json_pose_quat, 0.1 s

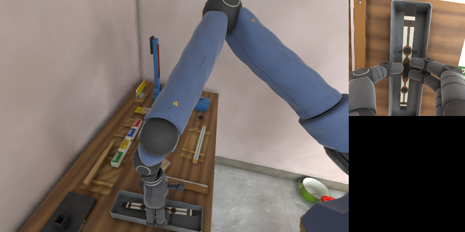R 626 -284 39, -17 7 -98, 34 94 0, 11, tips 0 -19 159, 15 15 160, -15 15 160. Base. Camera 683 -2 679, -19 -76 -62, -98 18 7
{"arm": {"position": [0.626, -0.284, 0.039], "rotation": [0.089, -0.173, -0.981, -0.017], "gripper": 0.011, "thumb": [0.000, -0.019, 0.159], "index": [0.015, 0.015, 0.160], "middle": [-0.015, 0.015, 0.160]}, "base": [0.000, 0.000, 0.000]}

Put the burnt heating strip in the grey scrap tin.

{"arm": {"position": [0.626, -0.284, 0.040], "gripper": 0.017, "thumb": [0.000, -0.022, 0.159], "index": [0.015, 0.018, 0.160], "middle": [-0.015, 0.018, 0.160]}}
